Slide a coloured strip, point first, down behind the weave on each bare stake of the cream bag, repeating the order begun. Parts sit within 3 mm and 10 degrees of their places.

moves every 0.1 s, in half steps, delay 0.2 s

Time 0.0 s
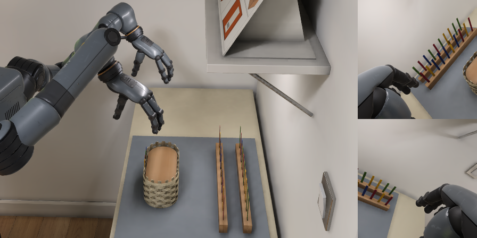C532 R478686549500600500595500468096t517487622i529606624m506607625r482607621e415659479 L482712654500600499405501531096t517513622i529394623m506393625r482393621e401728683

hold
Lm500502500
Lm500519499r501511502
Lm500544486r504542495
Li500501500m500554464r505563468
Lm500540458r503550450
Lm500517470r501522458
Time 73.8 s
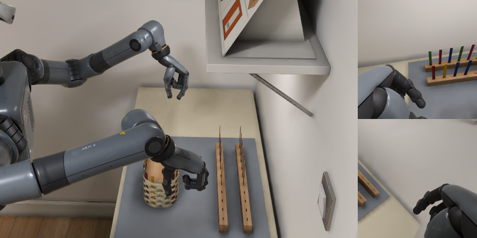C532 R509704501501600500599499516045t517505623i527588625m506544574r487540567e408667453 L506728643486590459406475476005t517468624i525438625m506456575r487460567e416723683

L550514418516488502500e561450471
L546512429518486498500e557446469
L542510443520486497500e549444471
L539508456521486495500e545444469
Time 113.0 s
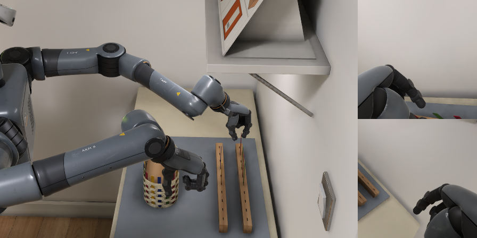C532 R509705500501600500599499516045t517505623i527588625m506544574r487540567e408668453 L553737605509600500418507443005t517469623i525438625m506456574r487460566e451690642

L523548500498498499500
L520556498
L511546500t500498500i500503500
L504532501i500503499
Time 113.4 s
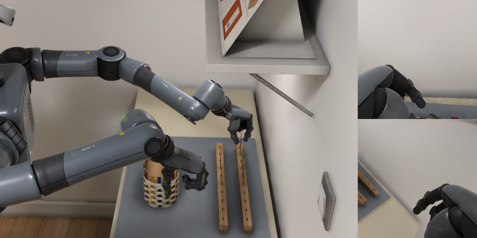C532 R509705500501600500599499516045t517505623i527588625m506544574r487540567e408668454 L556743605509600500419507442005t517469623i525438625m506456574r487460566e452695637

L499514502t500494499i499506498m500500498r500500498
Lt500497500i500504500m500500501r500500501
Lt500497501i500502501m500500501r500500501
Lt500498501i500502501
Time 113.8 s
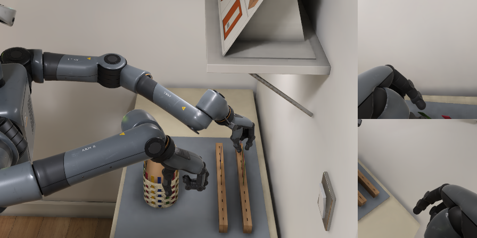C532 R509705501501600500599499516045t517505623i527588625m506544574r487540567e408668453 L557749605509600500419507442000t517465623i524443624m506456573r487460566e451697636

Lt500496500i500504500
Lt500494500i500505500
L500494500t500497500i500503500
L500470500t500496498i499505498m500500499r500500499
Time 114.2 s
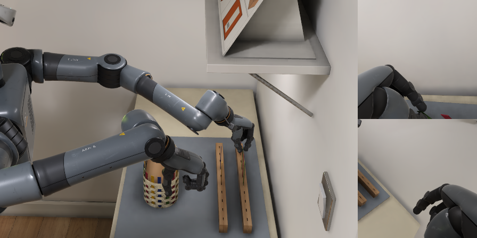C532 R509705500501600500599499516045t517505623i527588625m506544574r487540567e408668453 L557749605509600500419507442000t517462624i524446625m506456575r487460567e451697636

L500440500t501492497i499508496m500500497r500500497e502466505
Re499498502 L496404501t501490496i499510495e501448509
L485380501500496500500i499508496m500500497r500500497e499440515
L460382501500490500500i499508497m500500497r500500497e492444535
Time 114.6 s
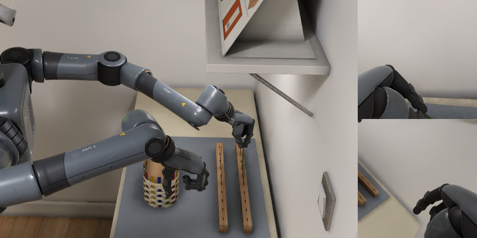C532 R509705500501600500599499516045t517505623i527588625m506544574r487540567e408668454 L557741605509600500419507442000t516460623i524449624m506456573r487460565e452691638

L431398503502486501500m500500497r500500497e484450556
L402430508502484501500i499509496m500500497r500500497e478464575
L382462509500482500500m500500497r500500497e471476583
L371486512499482502500
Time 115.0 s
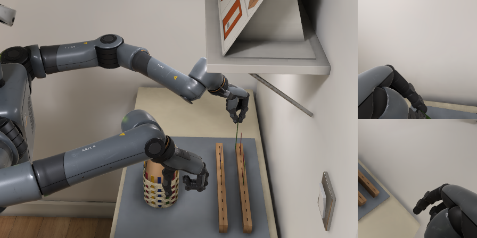C532 R509705500501600500599499516045t517505623i527588625m506544574r487540567e408668454 L546717606510599501424508436000t516459623i524448624m506456569r487460561e449680649

L371496510501482503500t503492498m500500497r500499498
L378508508501484503500e470490555
L396518506501488503500e470470542
L431530503t503491497m500499498r500499499e479468524
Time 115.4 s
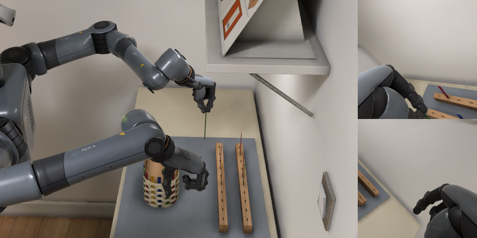C532 R509705501501600500599499516045t517505623i527588625m506544574r487540567e408668454 L519715608511599501433508427000t516459623i524449624m506456566r487459558e442678665

L466536501e490486511
L489526500e496498505
L497512501499498502500
hold
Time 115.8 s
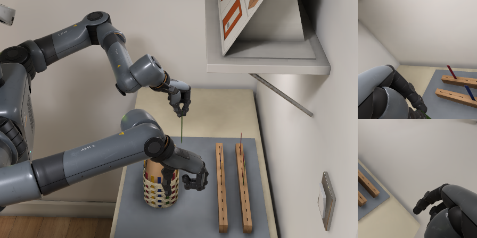C532 R509705500501600500599499516045t517505623i527588625m506544574r487540567e408668454 L506721609510599502435508424000t516459623i524449624m506455563r487458557e439674668

hold
L499506502501500503500
L501512503501500504500
L497514501499500504500
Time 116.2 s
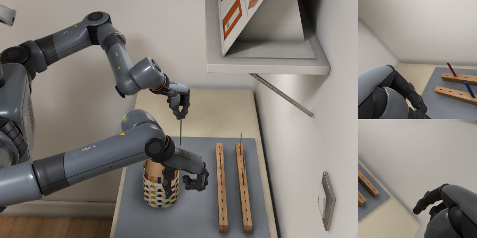C532 R509705500501600500599499516045t517505623i527588625m506544574r487540567e408668454 L506721609510600502436508424000t516459623i524448624m506455563r487458557e439675668

L494514500
L490512499
L490512499
L496516501
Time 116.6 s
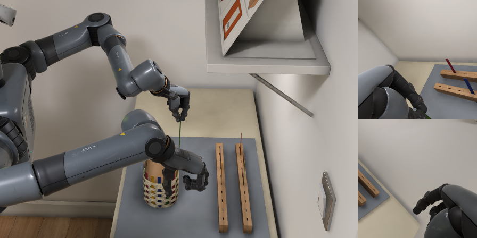C532 R509705500501600500599499516045t517505623i527588625m506544574r487540567e408668454 L506724609508600501436506424000t516459623i524448624m506455563r487458557e439676669

L500520500
hold
L500504500
hold
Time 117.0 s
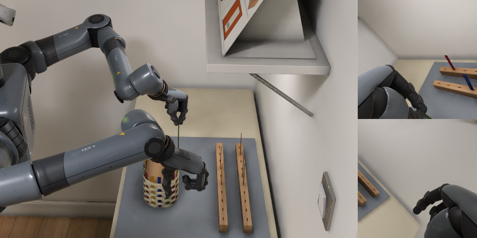C532 R509705500501600500599499516045t517505623i527588625m506544574r487540567e408668454 L505728609508600501436506424000t516459623i524448624m506455563r487458557e439678669

hold
L500518500
L501540498
L501562498
L500570500t503494498i499507498r500499499e504526499
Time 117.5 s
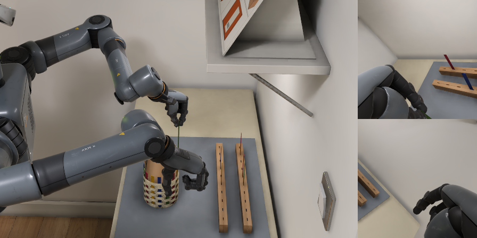C532 R509705500501600500599499516045t517505623i527588625m506544574r487540567e408668454 L505731609508600501436506424000t516459623i524448624m506455563r487458557e439680669

L499568502t501498499i500502499r500499500
L500556500t500501500i500500499r500501500
L500540500t500501500i500498500r500501501
L500522500t500501500i500498500
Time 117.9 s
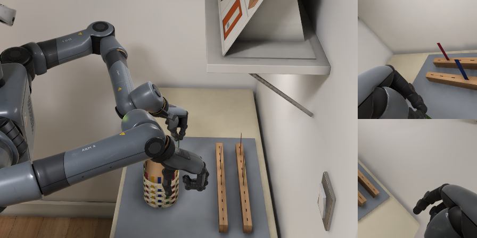C532 R509705500501600500599499516045t517505623i527588625m506544574r487540567e408668454 L505745609508600501436506424000t516460623i524448624m506455563r486457557e441686668

L500508500t500502500i500498500
Lt501506500i501494500m500500502r500500501
Lt501508500i501494500m500501506r500501505
L500496500t501506500i501495501m500502507r500502506
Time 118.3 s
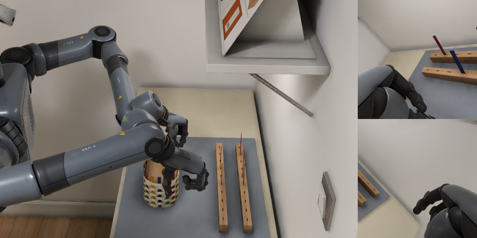C532 R509705500501600500599499516045t517505623i527588625m506544574r487540567e408668454 L505749608508600501435506424000t516462623i524446624m506455563r487458558e441687668

L502474501i500497501m500501507r500501506
L509450503500502500500m500500505r500500504
L541442515500506500500m500499504r500500503e498472499
L575450527500512500500e499474497
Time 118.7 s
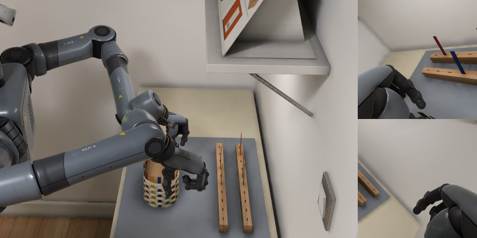C532 R509705500501600500599499516045t517505623i527588625m506544574r487540567e408668454 L505745608508600501435506424004t517469623i525439625m506457572r487460564e440685669

L602472536500518500500e503484492
L613492540501520498500
L615500541499520497500
L613502540499518497500
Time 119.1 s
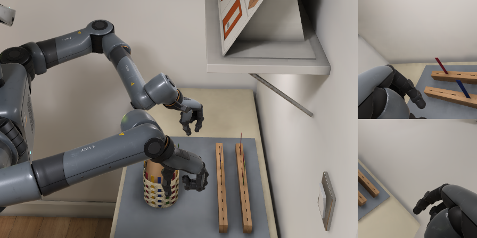C532 R509705500501600500599499516045t517505623i527588625m506544574r487540567e408668454 L522737615507600501428506431005t517469623i525439625m506456575r487460566e441682666

L606502537499516496500e522514463
L590504532499514496500e520512462
L568502524499510497500e516512466
L545504516e513510471
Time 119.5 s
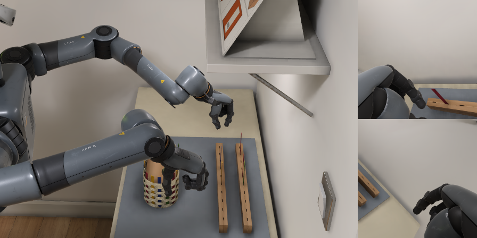C532 R509704501501600500599499516045t517505623i527588625m506544574r487540567e408668454 L546737623508600500420507440005t517469623i525439625m506456575r487460566e446685659

L523502508
hold
hold
L500500500
